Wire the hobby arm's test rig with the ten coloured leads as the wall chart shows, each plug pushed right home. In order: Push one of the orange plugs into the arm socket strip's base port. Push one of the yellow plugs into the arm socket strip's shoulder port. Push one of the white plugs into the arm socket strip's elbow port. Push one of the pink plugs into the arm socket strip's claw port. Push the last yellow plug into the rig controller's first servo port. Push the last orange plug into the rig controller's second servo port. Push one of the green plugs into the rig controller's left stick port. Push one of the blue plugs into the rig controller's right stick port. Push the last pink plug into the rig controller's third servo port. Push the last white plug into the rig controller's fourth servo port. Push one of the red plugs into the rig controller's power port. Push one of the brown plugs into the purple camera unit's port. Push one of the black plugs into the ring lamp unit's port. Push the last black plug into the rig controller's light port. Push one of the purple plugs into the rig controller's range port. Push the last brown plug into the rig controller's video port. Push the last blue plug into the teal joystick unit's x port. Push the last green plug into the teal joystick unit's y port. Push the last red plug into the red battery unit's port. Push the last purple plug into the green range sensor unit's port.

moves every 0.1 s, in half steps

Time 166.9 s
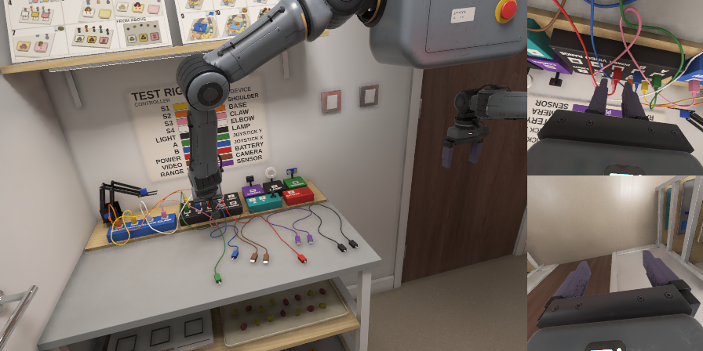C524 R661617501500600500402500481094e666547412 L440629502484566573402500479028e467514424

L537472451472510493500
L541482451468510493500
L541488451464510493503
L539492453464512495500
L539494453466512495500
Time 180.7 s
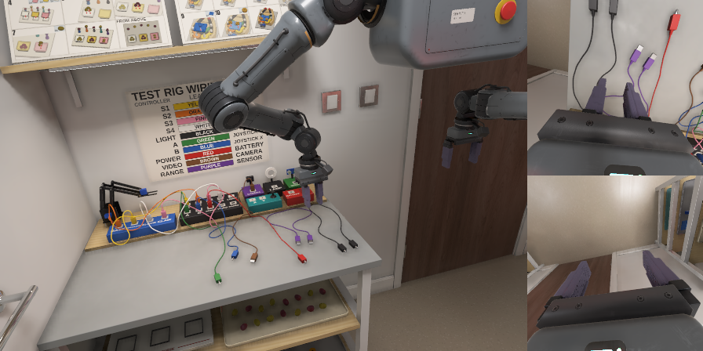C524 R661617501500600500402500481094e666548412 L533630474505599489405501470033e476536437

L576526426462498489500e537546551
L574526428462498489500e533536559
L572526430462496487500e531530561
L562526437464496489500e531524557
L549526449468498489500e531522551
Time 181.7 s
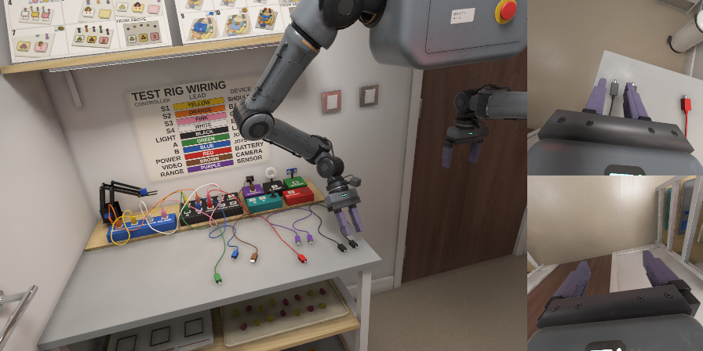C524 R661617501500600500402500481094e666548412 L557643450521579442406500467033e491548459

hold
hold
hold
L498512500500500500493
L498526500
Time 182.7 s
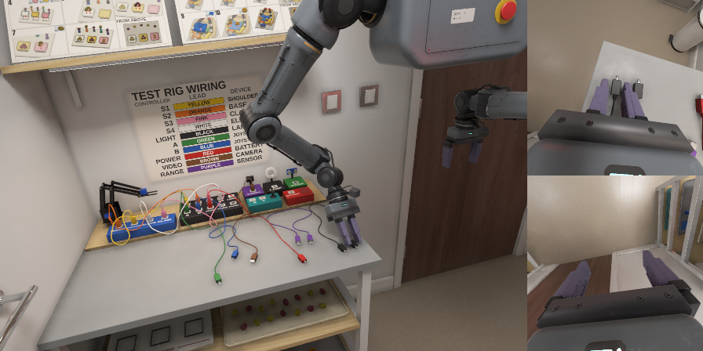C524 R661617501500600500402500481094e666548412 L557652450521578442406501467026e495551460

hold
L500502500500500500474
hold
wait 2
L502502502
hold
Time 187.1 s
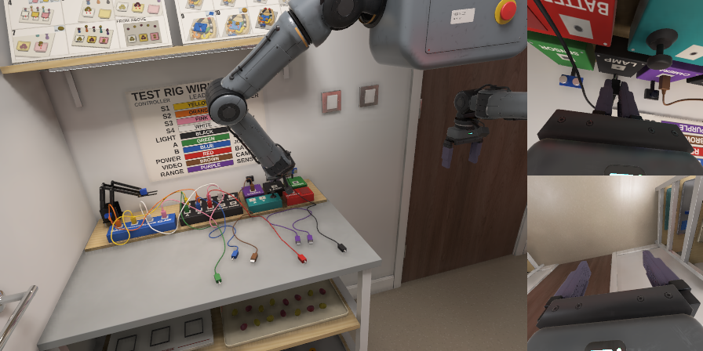C524 R661617501500600500402500481094e666548412 L499633541483562577402500478015e475534451

L500506500
L500510498
L500510498
L500510500
L500510500
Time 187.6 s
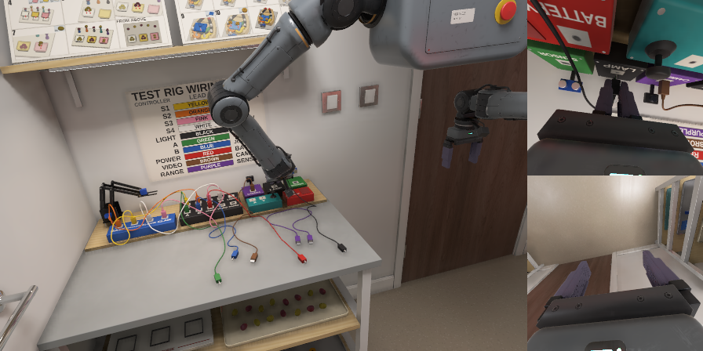C524 R661617501500600500402500481094e666548412 L500636541483562577402500478015e476535451

L500510500
L500510500e504502510
L500508502
L500510500
L500514500
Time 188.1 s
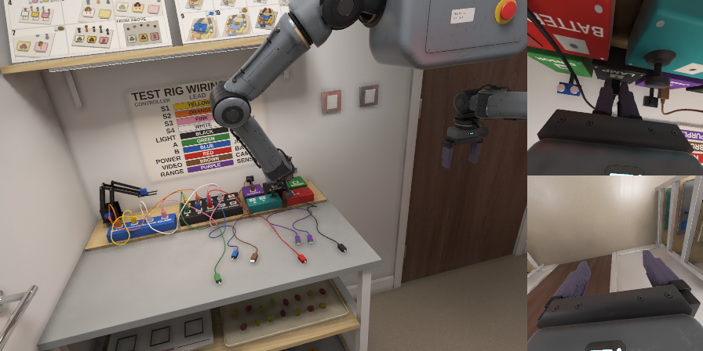C524 R661617501500600500402500481094e666548412 L499638541483562577402500478015e477536453

L500516500
L502516500
L502520500
L502514500
L502506498
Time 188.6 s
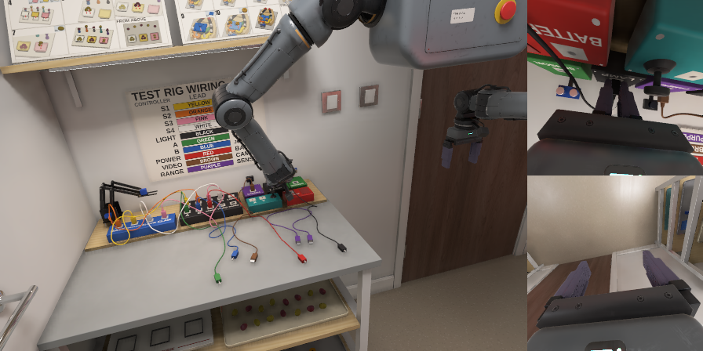C524 R661617501500600500402500481094e666548412 L499639541483561577402500478015e478537453

L502502498
hold
hold
L502502498498500500513
hold
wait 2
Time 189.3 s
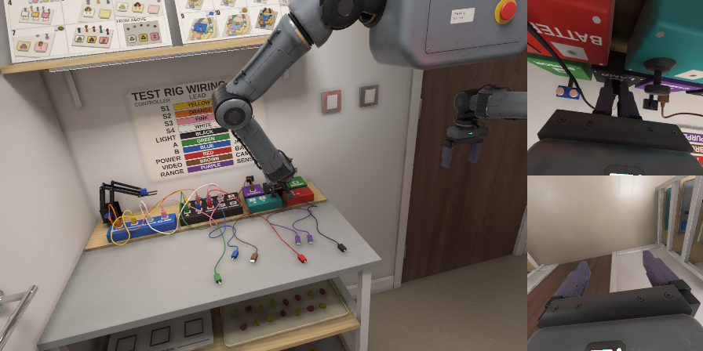C524 R661617501500600500402500481094e666548412 L500639541483562577402500478020e478537453

hold
hold
L498494500
L500480492
L505464478498500498500
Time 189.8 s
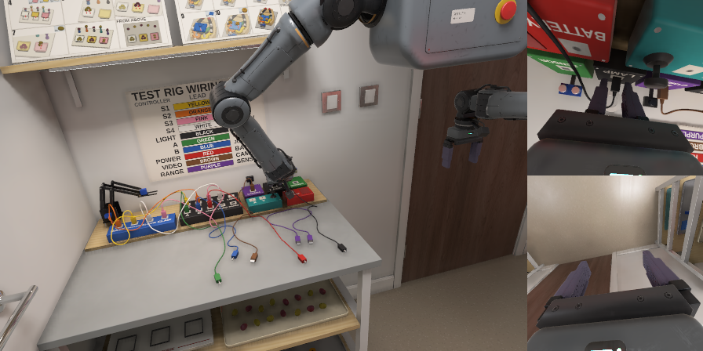C524 R661617501500600500402500481094e666548412 L500636540483563576402500478028e477536452

L513450458492500498500
L523444441484500498503
L532458431474498493500
L538474429468496491504
L540482427464498491500
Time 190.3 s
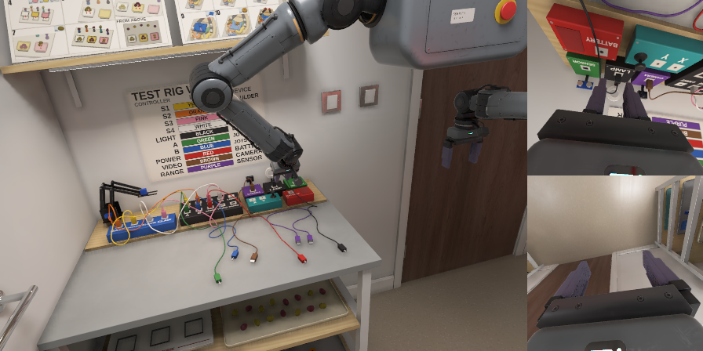C524 R661617501500600500402500481094e665548412 L508625522486578561403501476032e468523444

L540488425462498491500e480460496
L540492425464498491500e486470502
L542498427464498489500
L542504423462496489500
L540508423462496491500
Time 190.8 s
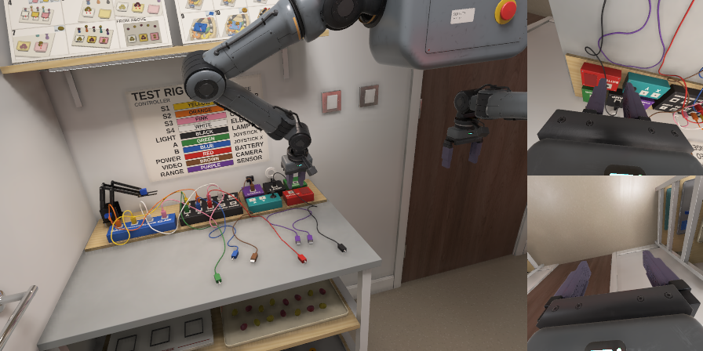C524 R661617501500600500402500481094e666548412 L518624503492594534403501474032e465516444

L540514421462498491500
L540518419462498489503
L542522419462496489500
L542524419460496491500
L544526417460496489500e523538529
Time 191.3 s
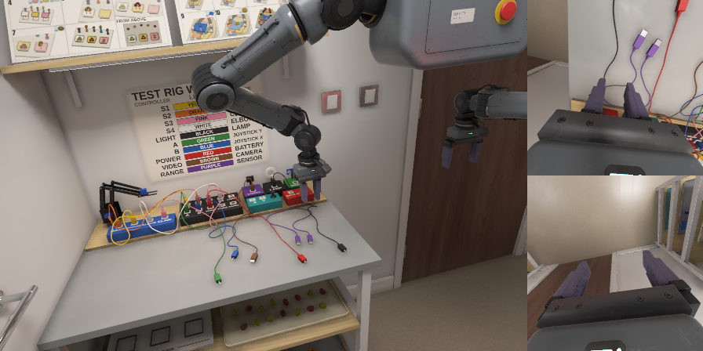C524 R661617501500600500402500481094e666548412 L531629480502600497404501471035e469524448

L544526417462496489500e523536525
L542526417462496489500e526538519
L544526417462496489500e528538515
L544526419464498489500
L542526423464498489500
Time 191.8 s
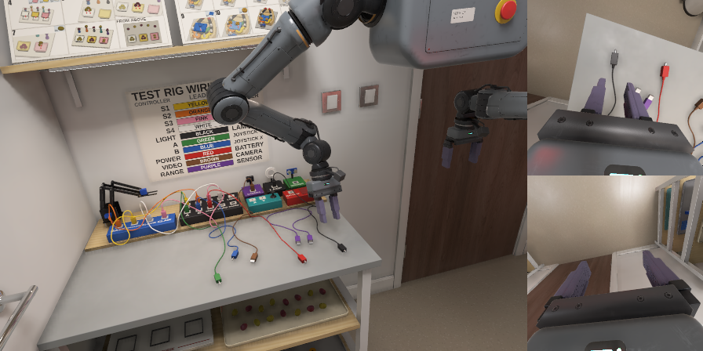C524 R661617501500600500402500481094e666548412 L543636457512592464405500468035e476534453

L536526435466498489500
L527524449470498489500
L517524466476498491500
L508522482482500494500
L504516494488500496500
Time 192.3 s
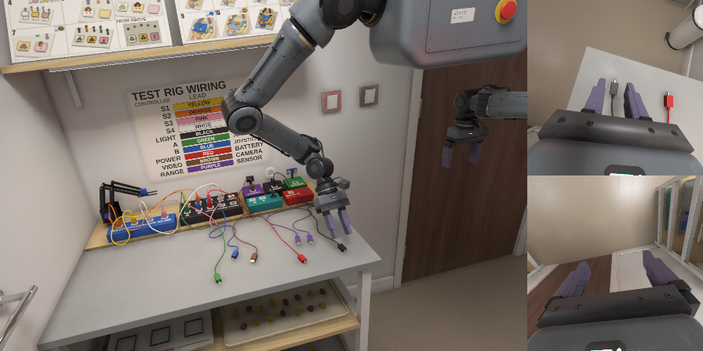C524 R661617501500600500402500481094e666548412 L548642447520581444406500467035e483542456

L502510500492500498500
L498506500
hold
hold
hold
L500502500
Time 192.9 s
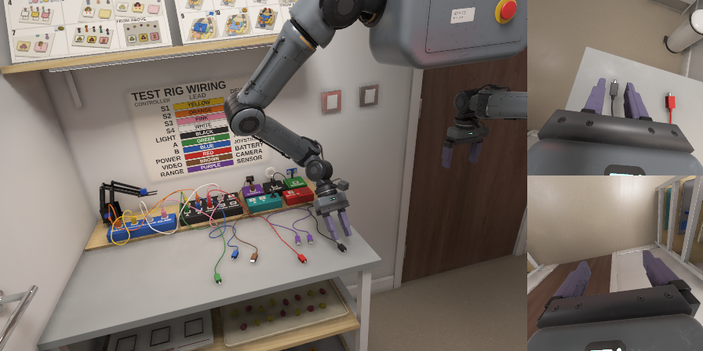C524 R661617501500600500402500481094e666548412 L548643447520579442406500467035e485544457

L498512500
L498524500500498500500
L500530500
L498532500
L500526500
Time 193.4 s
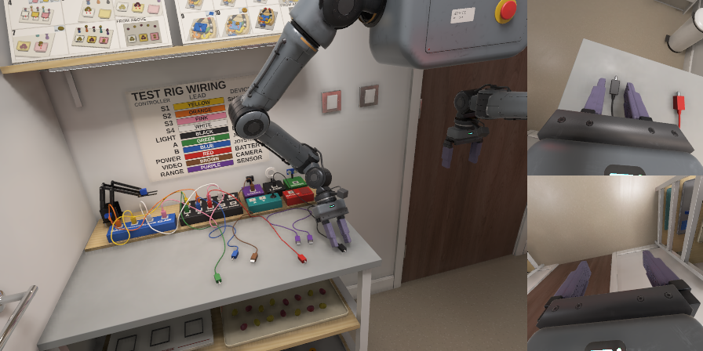C524 R661617501500600500402500481094e666548412 L548651447521579442406500466035e488546457

L500516500
L498508500
hold
L500502500502500500465
hold
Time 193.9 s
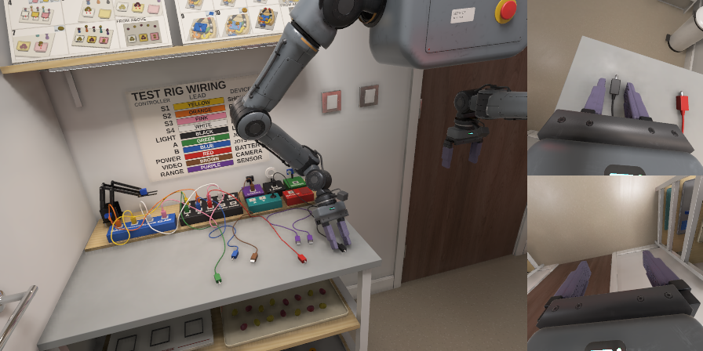C524 R661617501500600500402500481094e666548412 L548652446521579442406500466035e489547457

L500502500500500500500
hold
hold
hold
hold
hold
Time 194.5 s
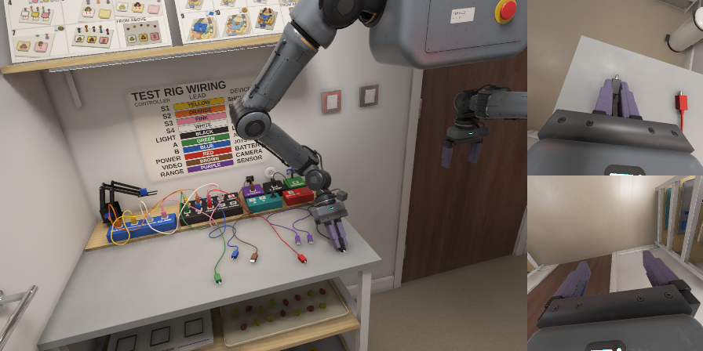C524 R661617501500600500402500481094e666548412 L547652446521579442406500466015e489547457

hold
hold
L504488500508500502500
L502474502514500504500
L490458506522500509500
L480446518530500511500
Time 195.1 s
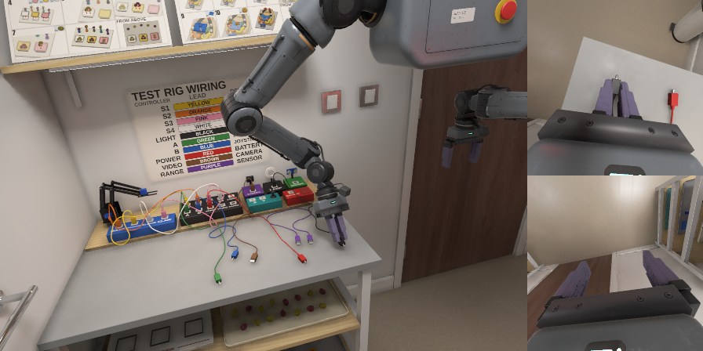C524 R661617501500600500402500481094e666548412 L546645448517587453406500467015e483543453

L457446537534502511500
L437456554534502511500
L422464568532502511500
L418468574532504511500e454432483
L416470576532504511500e460432481
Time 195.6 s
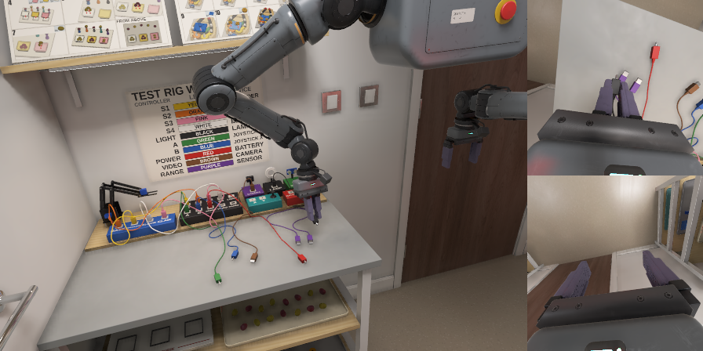C524 R661617501500600500402500481094e665548412 L527634465506598482405500469015e469525447

L416470574532502509500e467432475
L416472574532502509500
L416472574532504509500
L414474576532504511500
L414476576534502511500
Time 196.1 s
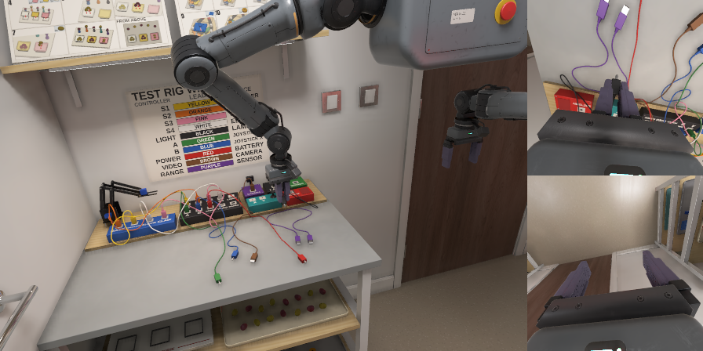C524 R661617501500600500402500481094e665548412 L504626486497599511404500472015e462508439

L414480576536502509500
L414482576536504509500
L416486576538504511500
L416490574538502511500
L418496570538502509500
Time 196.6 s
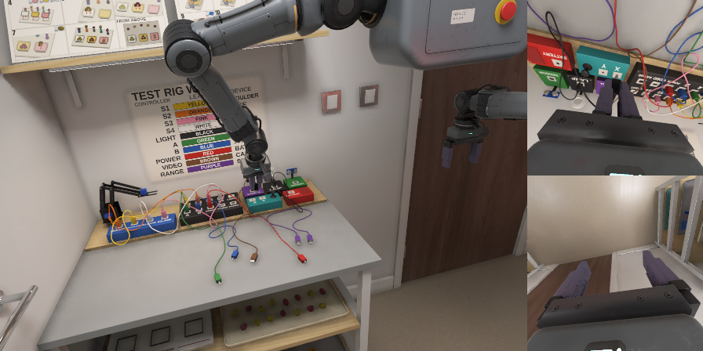C524 R661617501500600500402500481094e666548412 L480622506489589544403500475015e460500435

L420500572538504509500
L424502570538504509500
L424506568538502509500
L431516560536502509500
L441528553530502507500
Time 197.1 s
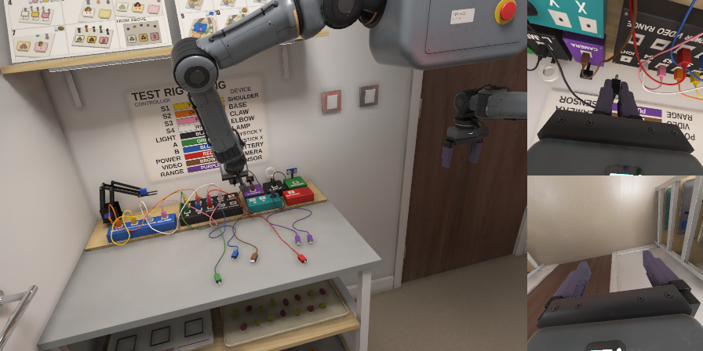C524 R661617501500600500402500481094e666548412 L460624524484568571402500478015e462509437

L461540537520500504500e521562527
L480546520512500502500
L494538508
L500528500
hold
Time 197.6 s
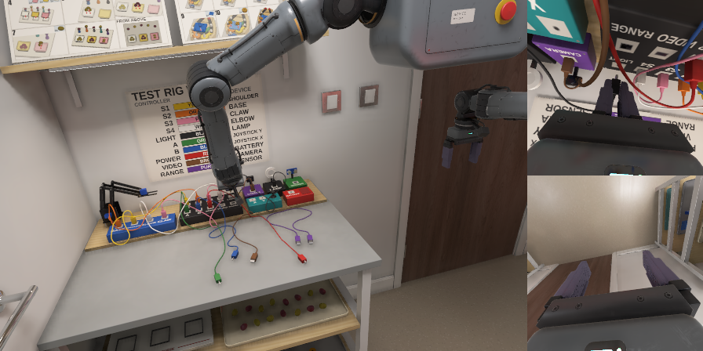C524 R661617501500600500402500481094e666548412 L455633529483562577402500478015e467521441

hold
hold
hold
L502504500
L500508500
L500510500
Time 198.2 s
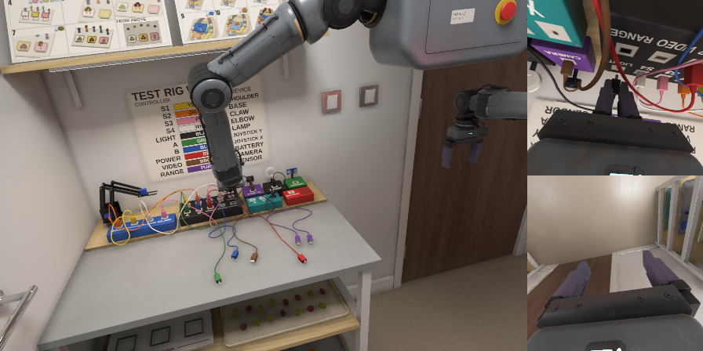C524 R661617501500600500402500481094e666548412 L455634529483562577402500478015e468523442

L500510500
L500510498
L500510498
L500510500
L500510502
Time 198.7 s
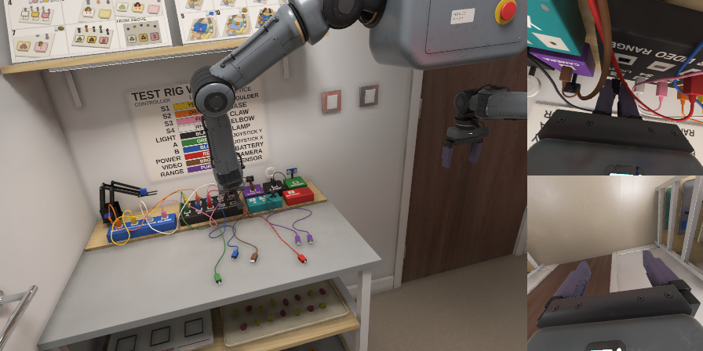C524 R661617501500600500402500481094e666548412 L455636529483562577402500478015e469525442

L500510500
L502512498
L502514498
L502516500
L502518500
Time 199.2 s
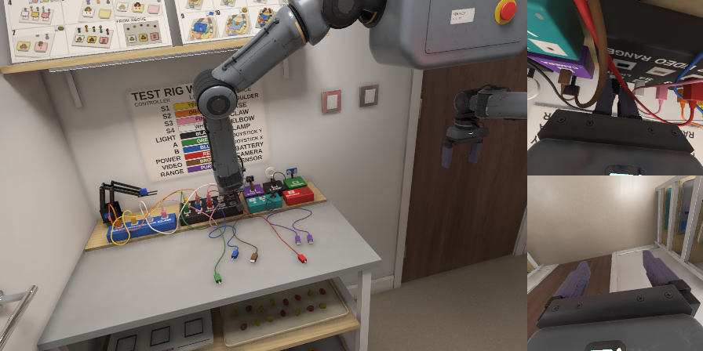C524 R661617501500600500402500481094e666548412 L455638528483561577402501478015e470527443

L502520498
hold
L502506498
L502502500
hold
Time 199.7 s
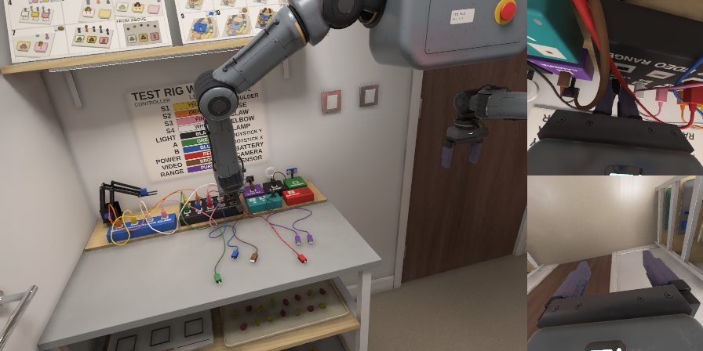C524 R661617501500600500402500481094e666548412 L455639529483562577402500478015e470528443

hold
L502502498500500500513
hold
hold
hold
hold
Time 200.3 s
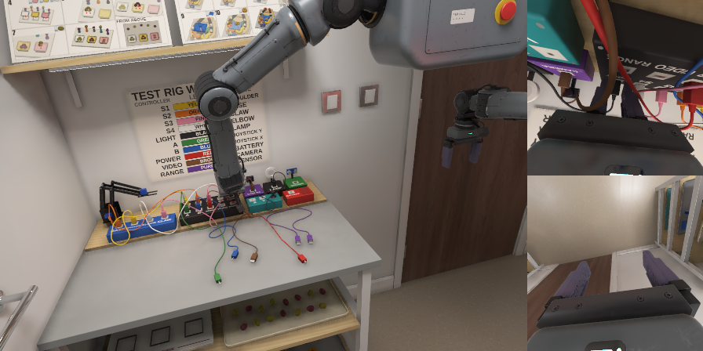C524 R661617501500600500402500481094e666548412 L456639528483562577402500478028e471528443

hold
L498494500
L500480492
L507464478498500500500
L517450460490502498500
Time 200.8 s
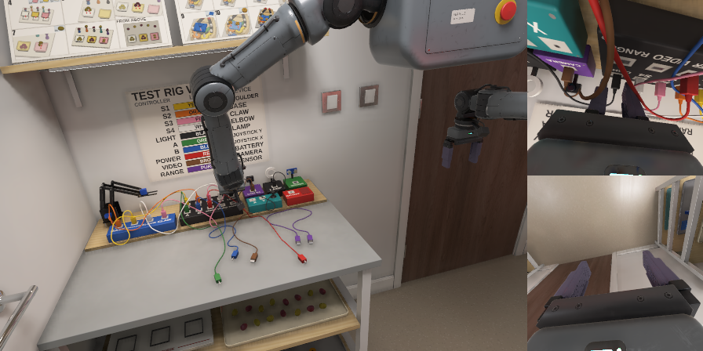C524 R661617501500600500402500481094e666548412 L456636527483562577402500478028e468523441

L529444449482504496503
L537456447474504493500
L547476449466506493504
L551484451464506493500
L549488449462506493500
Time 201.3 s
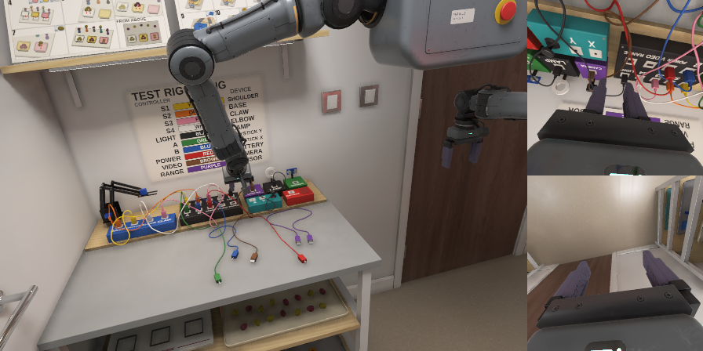C524 R661617501500600500402500481094e665548412 L467625512489580558402500482032e461503434

L549492449462506493500
L549498449462506493500
L549504447462506493500
L549508447462506493500
L551512447462506495500
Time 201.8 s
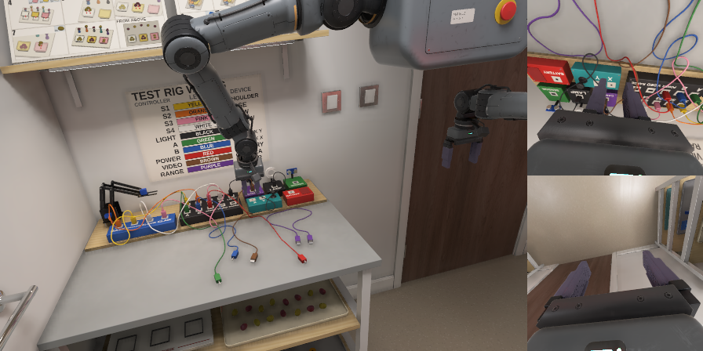C524 R661617501500600500402500481094e666548412 L480624497497596528401501487032e460498435

L553516447462506495503
L553520447462506495500
L553524445460506497500e509546538
L553526445460506497500
L553526447462506497500
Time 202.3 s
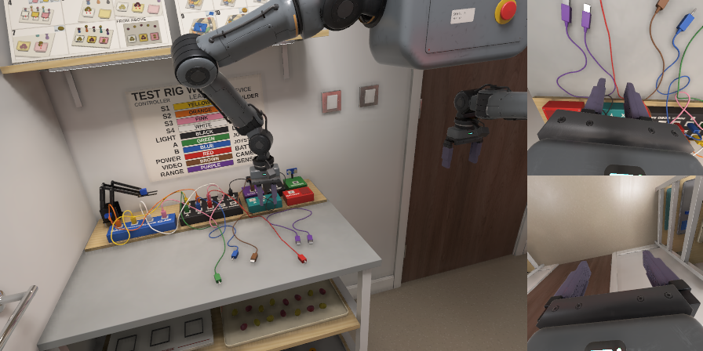C524 R661617501500600500402500481094e666548412 L495630482501600493400500493035e462509443

L553526443462506497500
L553524443462506499500
L553524447462506499500
L551526449462506499500
L545528455464506499500e545556561
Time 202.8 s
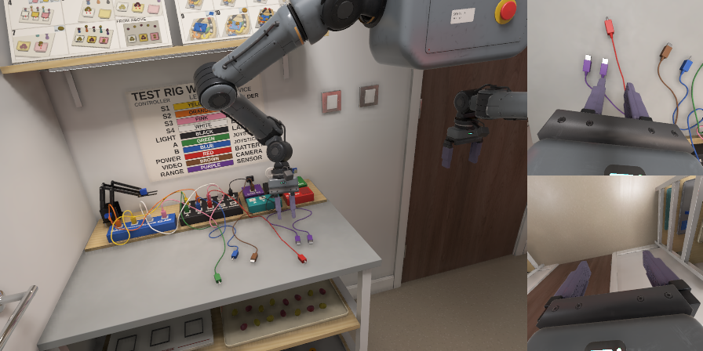C524 R661617501500600500402500481094e666548412 L508636468502592462400501498035e470526455

L537526465468504501500e542544565
L523524479474502501500e539534559
L512522488480502500500e533524549
L504516496486500500500e525514535
L500510500492500500500e515508522
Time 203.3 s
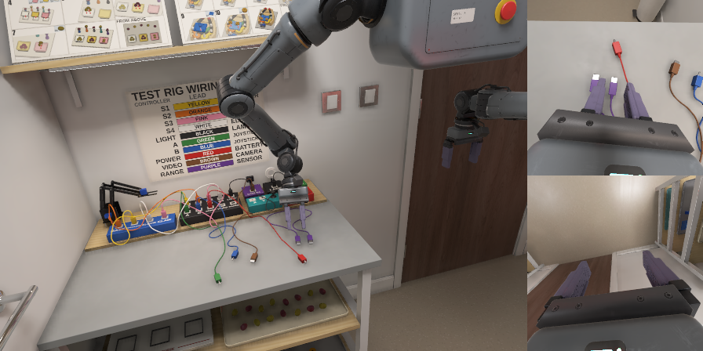C524 R661617501500600500402500481094e666548412 L515643461500579439400501501035e480534469

L500506500e506502512
hold
L500500500
hold
hold
L500502500500500502491
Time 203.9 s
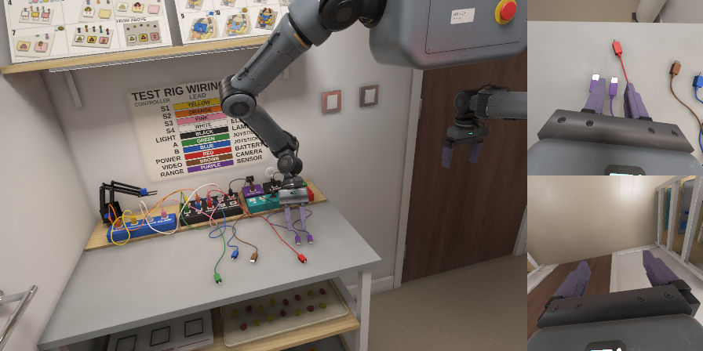C524 R661617501500600500402500481094e666548412 L515643461500579438400501501035e481534470

L500512500e508502508
L500524500500498500500e512504516
L500532502e516510514
L502532500500498500500e516516508
L502526498e514512504
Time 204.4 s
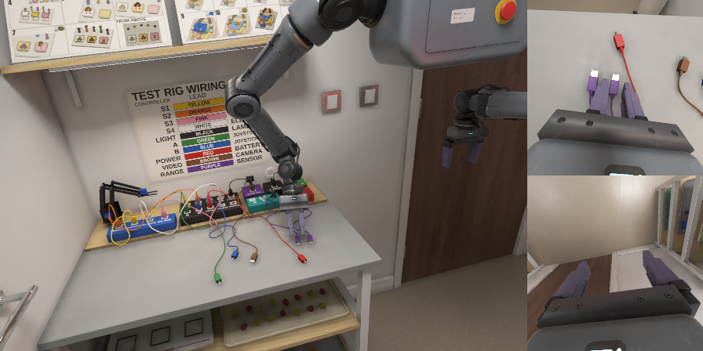C524 R661617501500600500402500481094e666548412 L515650461500579438400500499026e484537473

L500516500
L498508502
hold
L500502500
L500502500502500500474
hold
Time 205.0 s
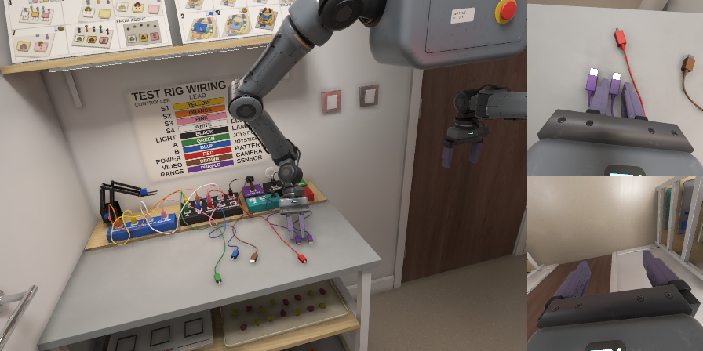C524 R661617501500600500402500481094e666548412 L515652461501579438400500499026e485538474

hold
hold
hold
hold
L502502500500500500500
hold
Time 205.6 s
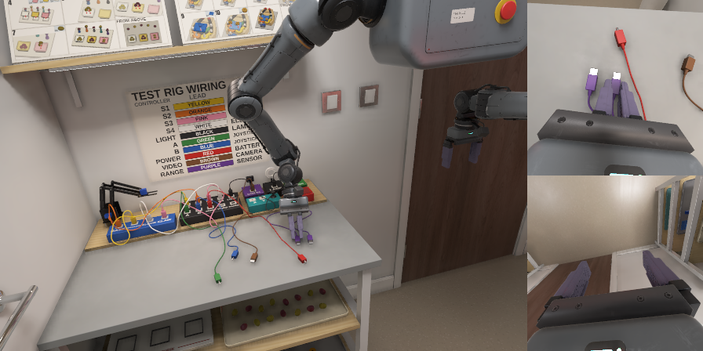C524 R661617501500600500402500481094e666548412 L515652461501579438400500499015e485538474

hold
L502488500506500500500
L500474500516500500500
L492456504524500501500
L486446512532498499500
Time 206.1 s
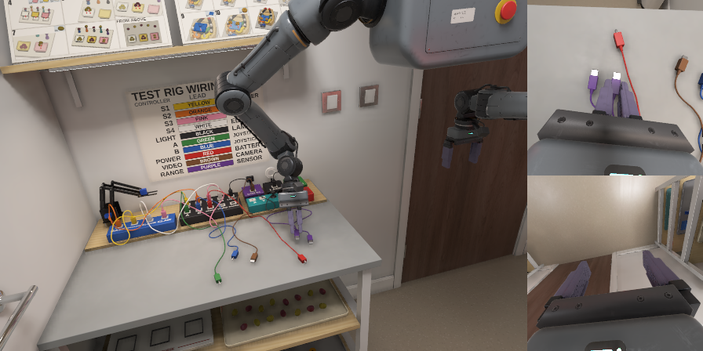C524 R661617501500600500402500481094e666548412 L514645462500587450400500499015e478532468

L473446527536496499500
L459454541536496501500
L451460553538494501500
L445464559538494501500
L441466559538494501500
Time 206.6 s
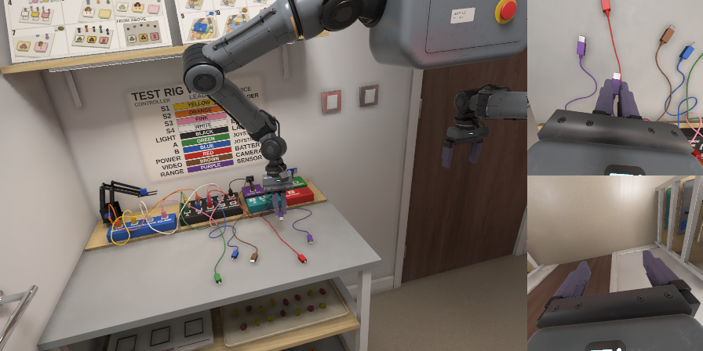C524 R661617501500600500402500481094e665548412 L501633475501599483400500494015e464513451

L443468561538492501500
L443470559538494503500
L443472557538494503500
L445472557540494503500
L445476557540494505500
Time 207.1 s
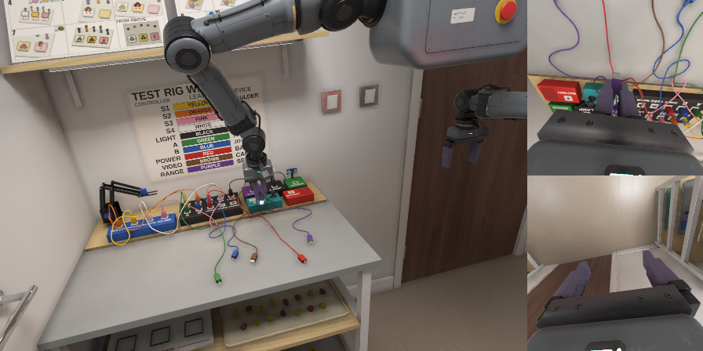C524 R661617501500600500402500481094e665548412 L486625491498598519401501488015e460498438

L447480555538494505500
L449482553538494505500
L449486551538494505500
L451492551538494507500
L453496549540494507500
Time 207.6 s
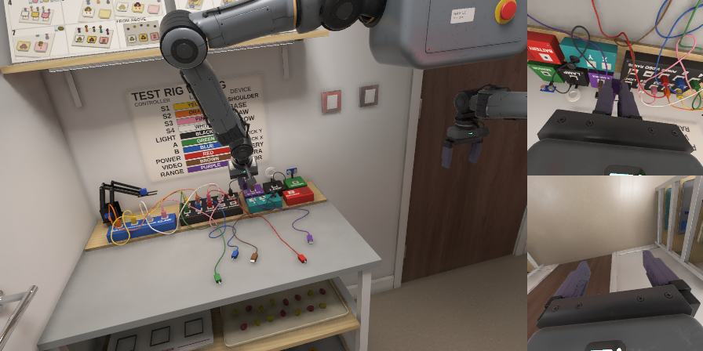C524 R661617501500600500402500481094e666548412 L472620506491585552402500483015e460495434

L455498547540494507500
L453502547538496507500
L457512545536496507500
L467538535530496507500e515568536
L477562521520496504500e523582539
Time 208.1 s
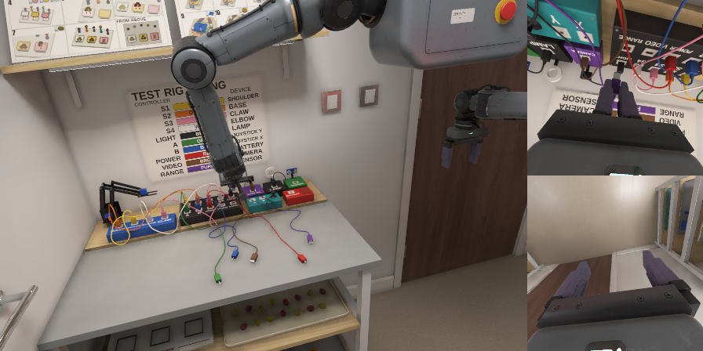C524 R661617501500600500402500481094e666548412 L461623516484566574402500479015e462508439

L490560506510498502500
L496552484
L497532478
L498512482500500500500
L498502488
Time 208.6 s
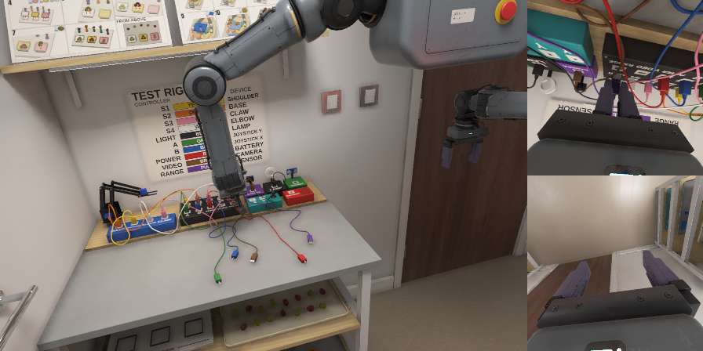C524 R661617501500600500402500481094e666548412 L459634514483562577402500478015e466518441

hold
hold
hold
L500502500
L500506500
L500508500
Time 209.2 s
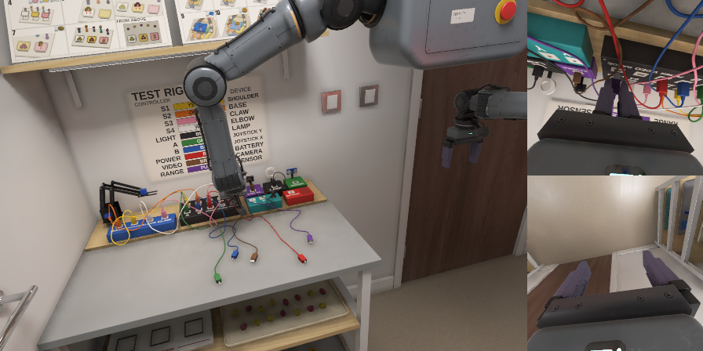C524 R661617501500600500402500481094e666548412 L459634514483562577402500478015e466519441

L500510500
L500510500
L502508500
L500506500
hold
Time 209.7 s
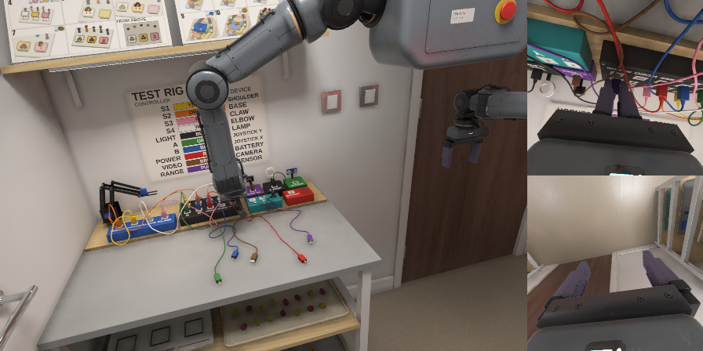C524 R661617501500600500402500481094e666548412 L458636514483562577402500478015e467521442

hold
hold
L502506500
L502508500
L502510500
L502512500
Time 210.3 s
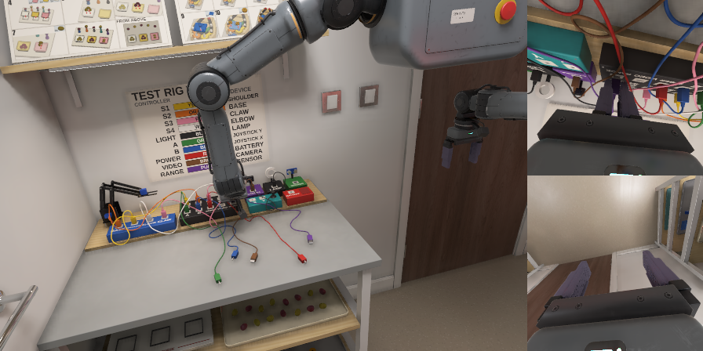C524 R661617501500600500402500481094e666548412 L458637514483561577402500478015e467522442

L502512500
L502514500
L502518500
L502520500
L502512500
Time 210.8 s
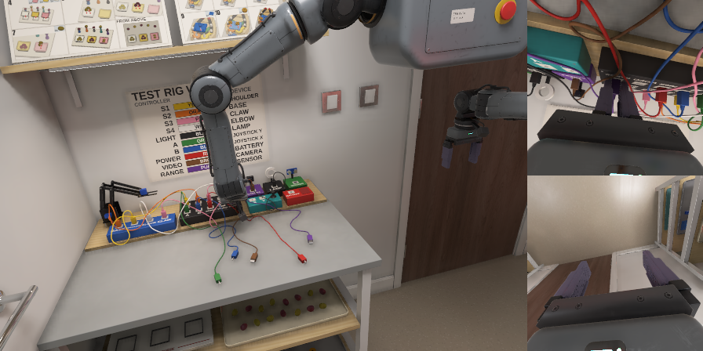C524 R661617501500600500402500481094e666548412 L458639514483561578402501478015e468524443

L502506500
L502504500
L502502500
hold
hold
L502502500498500500513
